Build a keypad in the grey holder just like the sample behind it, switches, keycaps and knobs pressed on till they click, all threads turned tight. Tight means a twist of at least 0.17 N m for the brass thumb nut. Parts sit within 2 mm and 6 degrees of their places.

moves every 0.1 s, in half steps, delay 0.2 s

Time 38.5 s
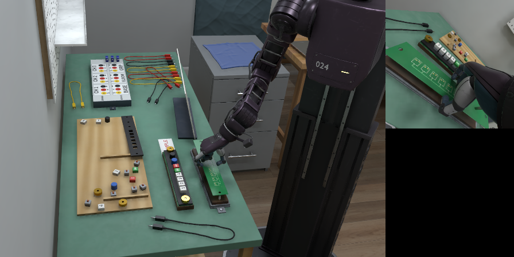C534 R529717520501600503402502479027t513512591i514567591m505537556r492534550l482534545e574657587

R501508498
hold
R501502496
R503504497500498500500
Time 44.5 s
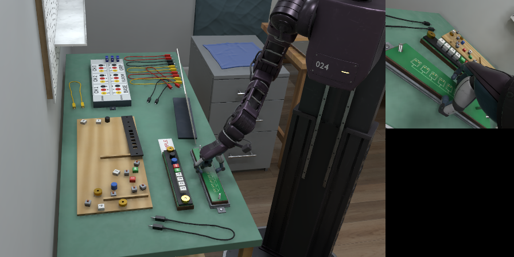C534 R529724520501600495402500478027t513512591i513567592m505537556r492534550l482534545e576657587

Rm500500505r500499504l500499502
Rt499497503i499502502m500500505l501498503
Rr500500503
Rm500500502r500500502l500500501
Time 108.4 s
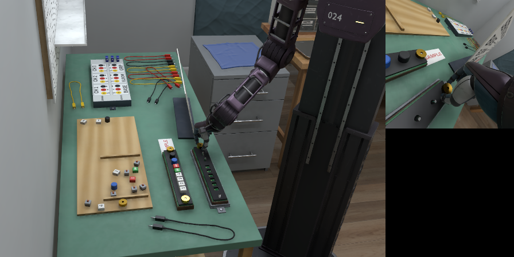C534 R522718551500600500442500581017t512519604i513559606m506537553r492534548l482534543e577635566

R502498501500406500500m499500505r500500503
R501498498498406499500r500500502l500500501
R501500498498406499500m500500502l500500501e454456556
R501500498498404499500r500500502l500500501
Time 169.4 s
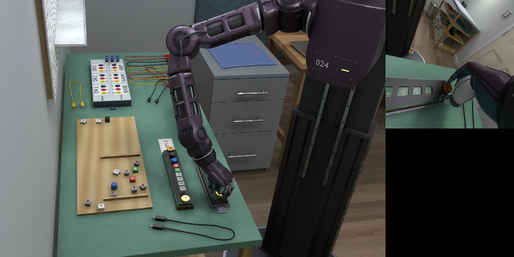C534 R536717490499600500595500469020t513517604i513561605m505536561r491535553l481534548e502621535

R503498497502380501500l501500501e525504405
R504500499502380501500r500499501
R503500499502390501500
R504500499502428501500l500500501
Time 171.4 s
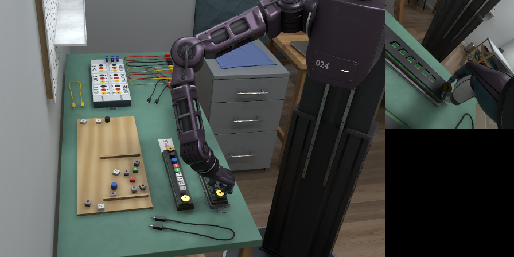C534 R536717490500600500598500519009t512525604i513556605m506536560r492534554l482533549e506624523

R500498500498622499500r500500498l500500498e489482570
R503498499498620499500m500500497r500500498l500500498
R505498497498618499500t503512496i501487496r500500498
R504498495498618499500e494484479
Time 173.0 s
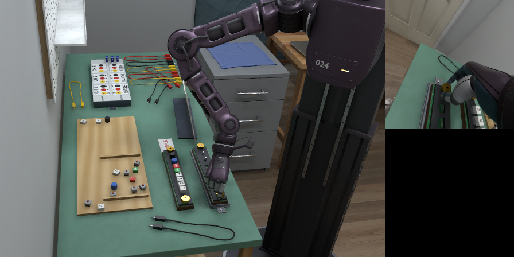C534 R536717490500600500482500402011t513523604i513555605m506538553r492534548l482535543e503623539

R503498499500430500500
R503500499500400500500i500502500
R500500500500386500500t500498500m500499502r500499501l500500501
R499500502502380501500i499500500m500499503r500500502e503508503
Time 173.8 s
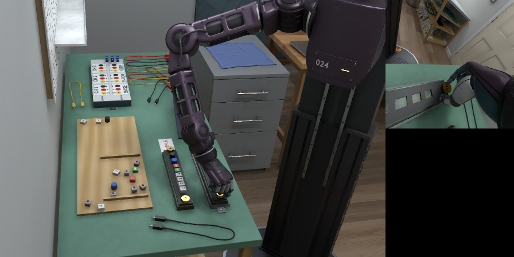C534 R536717490500600500587500450018t513518604i513560605m506537557r492534550l482535544e502620538

R503500499502382501500l500500501e520510414
R504500499502380501500m500500502r500500502l500500501
R504500499502380501500e529500406
R504500499502388501500r500500502l500500501
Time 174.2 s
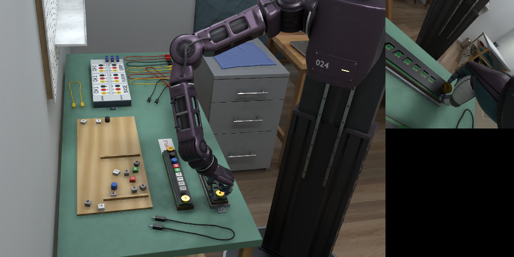C534 R535717490500600499595500531019t513517604i513562605m506537561r492533552l482533547e505623524

R501498498500428500500r500500502l501499503
R503498499500470500500
Rl500500501
Rl500500501
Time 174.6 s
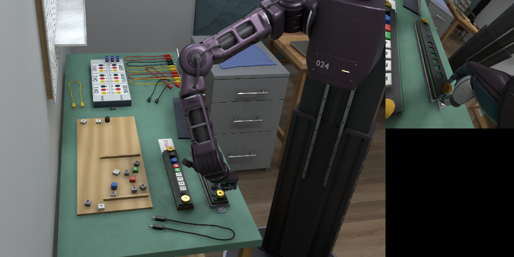C534 R535717490501600500559500581019t513517604i513562605m506537562r492533555l482533549e510623509

hold
hold
hold
R504500501
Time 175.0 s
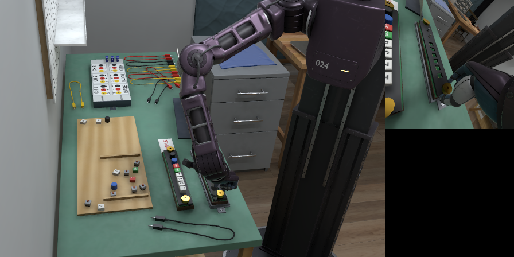C534 R536717490501600500558500581019t513517604i513562605m506537562r492533555l482533550e510623508

hold
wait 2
R502498501499504502500t499505500i500496500
R502498501499508502500
R502498501500512500500
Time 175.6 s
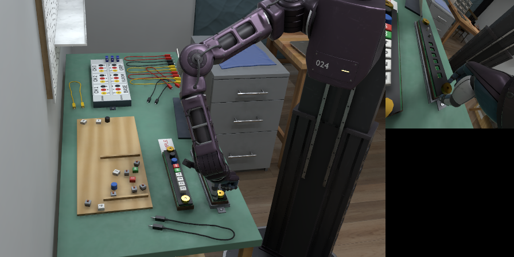C534 R536717490501600500558500581019t513517604i513562605m506537562r492533555l482533551e510623508

R502500501500518500500t500504500i500496500
R502500501500528500500t500504500
R502500501500540500500t500501500i500497500e491498522
R502500501500570500500t501503499l500500499
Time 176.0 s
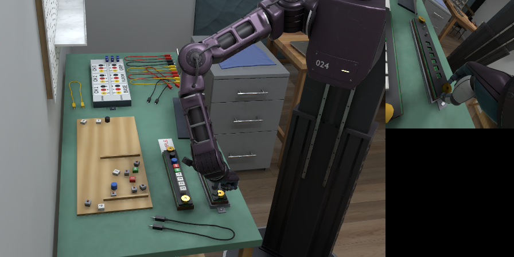C534 R536717490500600500565500576013t512522604i513558605m506537562r492533555l482533551e510623510

R502500501500598500500t501509497i501493498m500500498r500501498l500500498
R501500503500614500500t502514496i502487496m500500497r500500497l501500498e474494584
R501498503498618499500l501500498
R502498501498618499500t503514496i502487496m500500497r500500498l501500498
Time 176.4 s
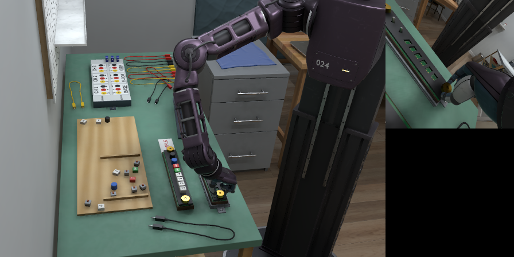C534 R536717490500600500592500539011t512524604i513556605m506537562r492534555l482533550e506623519

R502498501498618499500m500500497r500500498e488488580
R503498499500620500500r500500498l500500498
R503498499498620499500m500500497r500500498l500500498
R505496497496620499500e493482502
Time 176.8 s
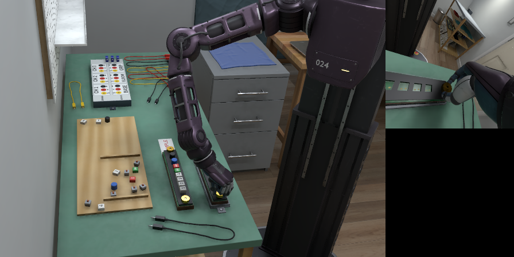C534 R536718490500600500591500459009t512525604i513555605m506537558r492534552l483533547e502621536

R503496497498620499500m500500498r500500498l500500498
R501498498500620500500m500500498r499500498e509524505
R502498501500610500500e516542522
R503498503500572500500
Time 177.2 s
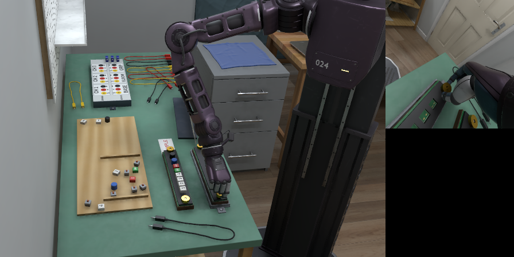C534 R536717490500600500529500404009t512524604i513555605m506537555r492534550l483533545e501618537

R502500501502530501500i501489497m500501499r500501499l500501499
hold
R503498499499500502500
R503498499
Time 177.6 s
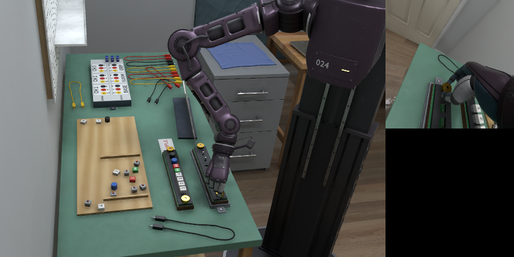C534 R536717490500600500477500403009t512524604i513555605m506537554r491534548l482533544e503624540

hold
R503498499500494500500t501507498i501494498
R503498499500482500500t500499500i500499500
R501498498500472500500t500498500i500502500
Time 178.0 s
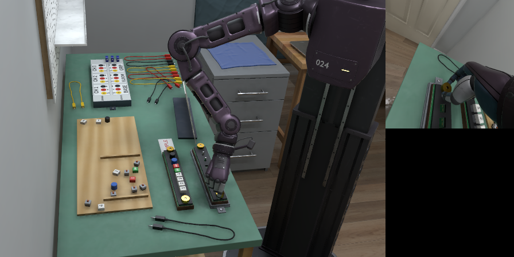C534 R536717490500600500477500403010t512524604i513555605m506538553r492534548l482534543e503624540

R501498498500466500500t500496500i500504500
R502498501500446500500t499496500i500504500
R503500499500414500500t500497500
R503500499500390500500t500497500m500499504r500500502l500499502
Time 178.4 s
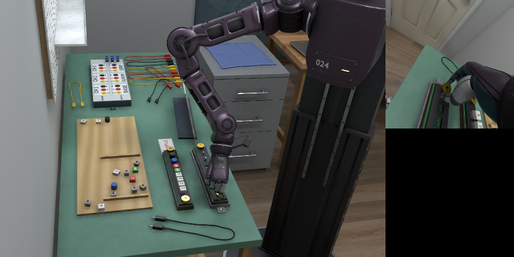C534 R536717490500600500494500400014t512522604i513557605m506538553r492534548l482534543e502622540

R503500499500382500500i500501500m500499506r500499505l500499504
R499500502502380501500i500501500m500498506e505514497
R499500504502380501500i500501500m500500505
R503498499500382500500m500500504r500500502l501500501e509518446
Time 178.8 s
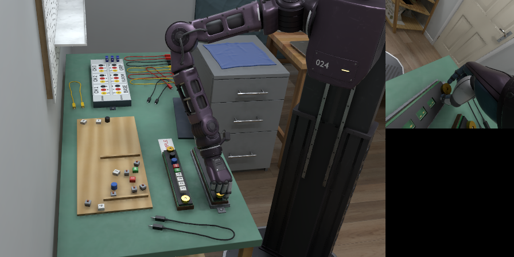C534 R536717490500600499559499419018t512518604i513560605m506537556r492534550l482533545e501618539

R503498499502382501500i500501500r500500502l501500501
R503498497502382501500l500500501e517508411
R503500497502382501500r500500502l500500502
R503500497500382500500e527502406
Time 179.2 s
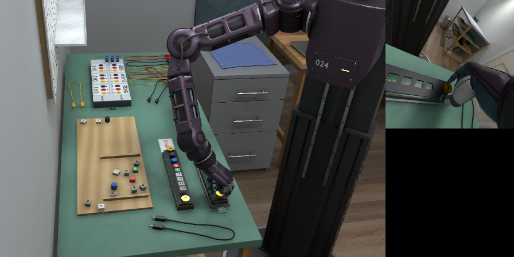C534 R536717491500600499600500490019t512518604i513561605m506536562r492533553l482532548e503622530

R504500499502380501500e531506420
R503498499502406501500
R504498499502448501500
hold
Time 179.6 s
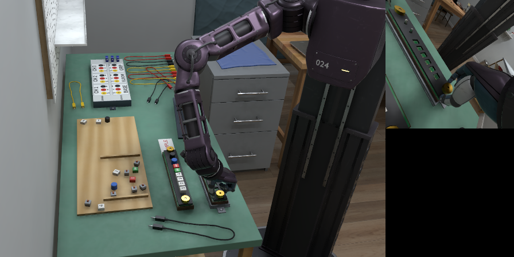C534 R536717490500600499575500567019t512518604i513562605m506537562r492533555l482532550e508623513

hold
hold
R503500499500504500500t500504500i500496500
R503500499500508500500
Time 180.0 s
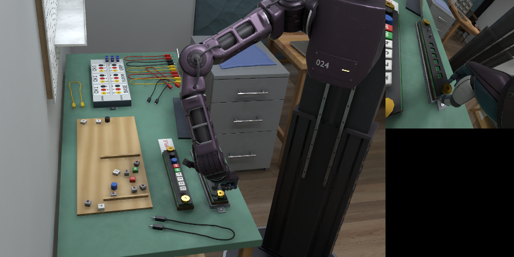C534 R536717490500600500558500582019t512518604i513562605m506537562r492533555l482532550e510624509

R502500501500514500500i500496500
R502500501500520500500t500503500i500496500
R502500501500528500500t500503500i500496500
R503500499499540502500i500498500
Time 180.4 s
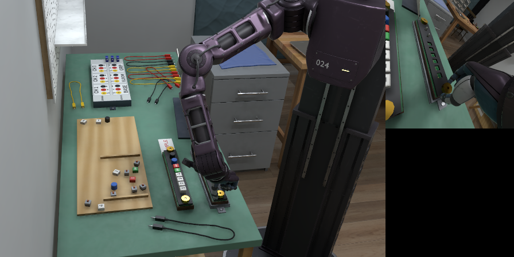C534 R536717490500600500562500579014t512521604i513559605m506537562r492533555l482532550e510624510

R503500499499570502500t500503500i500501500
R502500501498598499500t500503500e476498572
R501498503498614499500t500499500i500498500
R501498503500620500500t502505499i501492498m499500499r500501499
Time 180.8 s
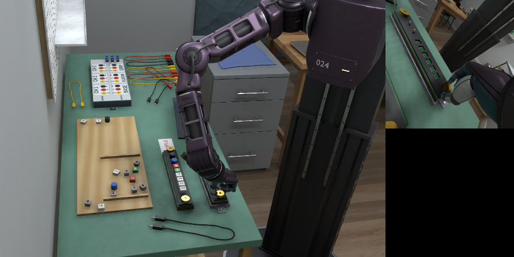C534 R536718490499600500583500556011t512523604i513558605m506537562r492533555l482532550e508624516

R502498501500622500500t503510497i502486496m500500497r500500498l500501498e483490589
R502498501498620499500t502514496i502485496r500500497l501500498
R503498499498620499500m500500497e490478556
R505498497498620499500m500500497r500500498l501500498
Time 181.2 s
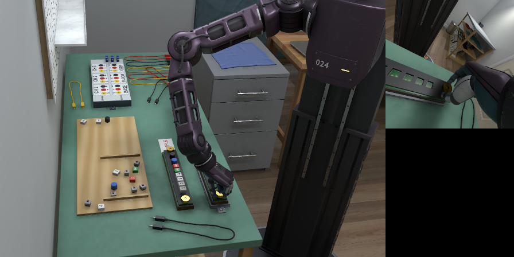C534 R536718490499600501598501479010t512524604i513556605m505537561r492534555l482533549e503623533

R503498497498620499500r500500498e491472476
R501496496496620499500t502514496m500500497r500500498l500500498
R500498500500620500500i501490497r500500498l500500498e510530520
R499498502502612501500
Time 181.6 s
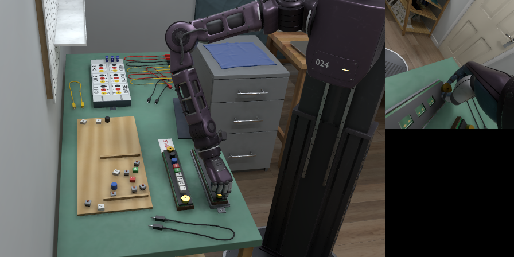C534 R536717490501600500549499413010t512523604i513553605m506537557r492533552l483533547e501617536

R501500504501572503500m500500498r500500498l500501498
R501500503499530502500
Rt502512497i501490497m500500498r500501498
Rt502507498i501494498m500501498l500501499
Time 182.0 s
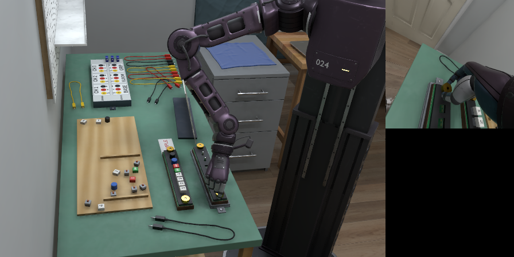C534 R536717490500600500479500402009t512524604i513555605m506537555r492533550l482533545e503623539

Rt501506499i500496499m500501499
R501500498500494500500t500503499i500497499
R501500498500482500500t499500500i500499500m500499501r500499501l500499501
R501498498500472500500t499498500i500502500
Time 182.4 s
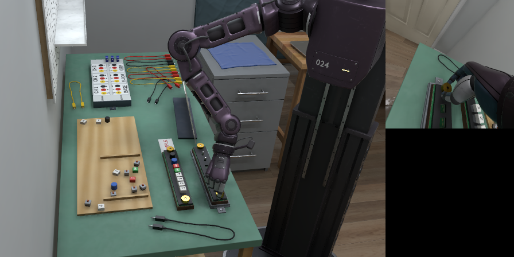C534 R536717490500600500477500403010t513524604i513555605m506537553r492534548l482534543e503624539

R501498498502464501500t499497500i500504500
R503498499500444500500t500495500i500506500m500500503r500500501l500500501
R503500497500414500500t500494500m500500505r500500503l501499502
R503500499500392500500t500496500m500500505l500499504
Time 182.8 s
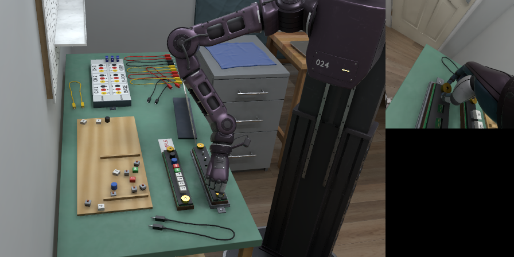C534 R536717490500600500494500400013t512521605i513557605m506537554r492533549l482533544e502621539

R502500501500384500500t500499500m500500505r499501504
R499500504502380501500m500500504r499501503l500500503e506518502
R499500504501380503500r500501503l500500502
R503496499500380500500r500500502
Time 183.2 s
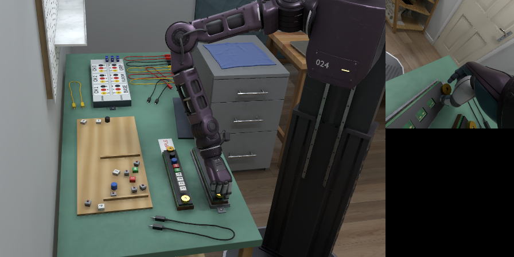C534 R536717490500600499559499419020t512516605i513562605m506536559r492533552l482532547e501619539

R503498499500380500500e512512426
R503500499502382501500
R503500497502380501500l501500501
R504498499502380501500e528506410
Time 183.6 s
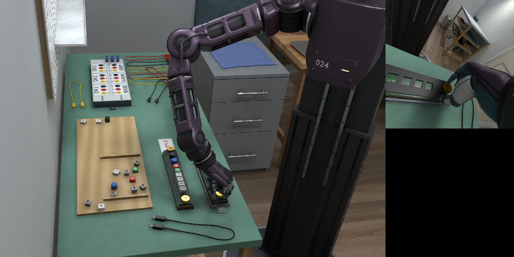C534 R536717491500600499599500490020t512517605i513562605m506536562r492534555l482532549e503622530

R504498499502380501500
R504498499502406501500
R503500499502452501500e514498463
hold
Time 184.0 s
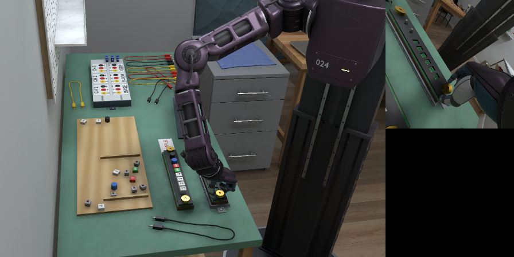C534 R536717490500600499574500567020t512517605i513562605m506536562r492534555l482532550e509623513

hold
hold
R504500499500502500500t500505500i500495500
R504500499500508500500
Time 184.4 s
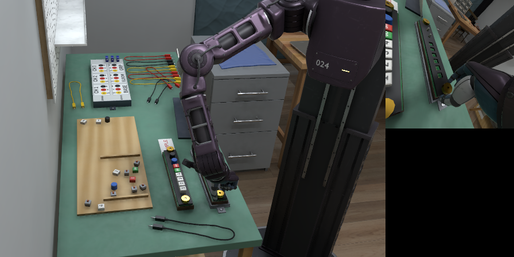C534 R536717490500600500558500581020t512517605i513562605m506536562r492534555l482532550e510623508

R503498499500514500500t500505500i500495500
R502498501500518500500t500505500i500495500
R502500501500528500500t500504500i500499500
R502500501500540500500t501500500i500498500
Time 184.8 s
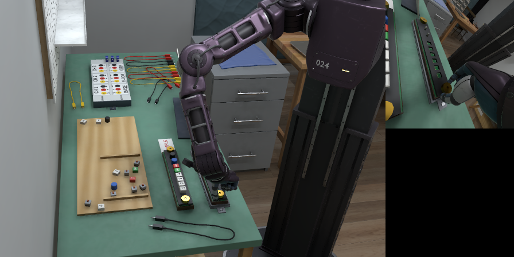C534 R536717490500600500562500578013t512522605i513558605m506536562r492534555l482532550e510623509

R502500501499568502500t501505498i501493498l500501499e482498549
R502500501500598500500t502510497i502487497m500500498r500500498l500500498
R502500501500614500500t501515495i502485495m500500497e475494589
R502498501498620499500r500500497l501500498
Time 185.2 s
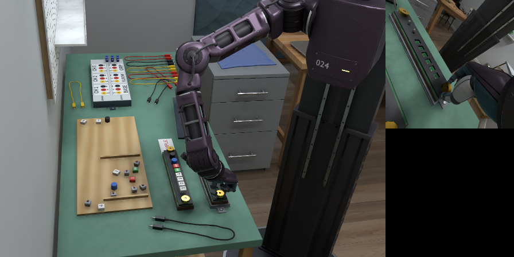C534 R536718490500600500583500556011t513523605i513557606m506536562r492534555l482533550e508624515

R500498500498620499500m500500497l501500498e482488587
R500498500498620499500t503514496m500500497r500500498
R500498500500620500500i502486496r500500498l500500498
R503498499500620500500m500500497r500500498l500500498
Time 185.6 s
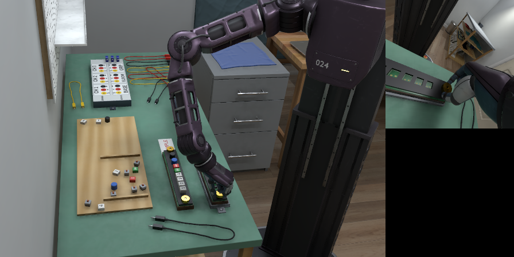C534 R536718490500600500598500479009t511524604i513555605m506536559r492534552l483533548e503622532

R503498497498620499500e492476493
R503496497498620499500m500500498r500500498l500500498
R502498501499618502500e510526516
R501498503499612502500i501488496m500501498r500501498l500501499
